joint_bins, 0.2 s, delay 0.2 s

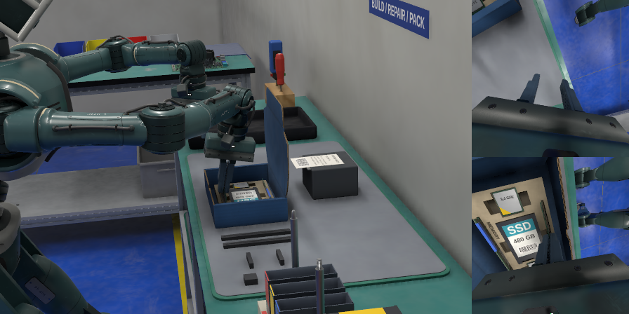R joints 87 11 -91 70 97 -93 -31, 487 -23 56, -20 0 -98, -98 0 20, 3. L joints 89 53 -83 105 91 -97 107, 446 241 118, -2 1 -100, -81 58 2, 42. Torso joints 360. Base. Camera 347 -1727 684, 10 95 -31, 99 -12 -6

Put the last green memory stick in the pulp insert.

127 129 127 129 128 130 128 7 128 128 128 128 128 128 128 97 129 128 128 128
